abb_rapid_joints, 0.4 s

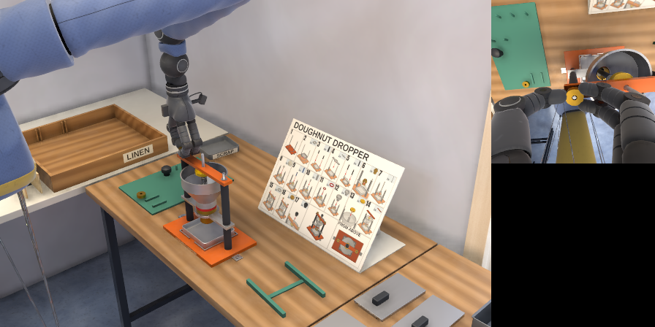R joints 105 27 -122 121 -63 -1 -77, 614 -92 243, 0 -2 -100, -22 -98 2, 17, tips 0 -21 158, 15 18 160, -15 19 160. Torso joints 887. Base. Camera -269 -1366 1036, 58 66 -48, 74 -67 -3
MoveAbsJ [105.0,26.5,-122.1,120.8,-62.7,-1.2,-77.3], vmax, fine, tool0;
g_MoveTo 16.7;
Set_thumb [0.0,-21.0,157.8];
Set_index [15.2,17.6,159.6];
Set_middle [-15.2,18.8,159.7];
Set_torso [887.2];
Set_base [0.0,0.0,0.0];

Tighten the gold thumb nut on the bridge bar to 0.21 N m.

MoveAbsJ [102.7,27.5,-119.0,120.6,-65.7,-1.9,-32.9], vmax, fine, tool0;
g_MoveTo 2.1;
Set_thumb [0.0,-13.9,154.6];
Set_index [15.2,10.8,156.5];
Set_middle [-15.2,12.1,156.8];
Set_torso [888.1];
Set_base [-0.1,0.0,0.0];
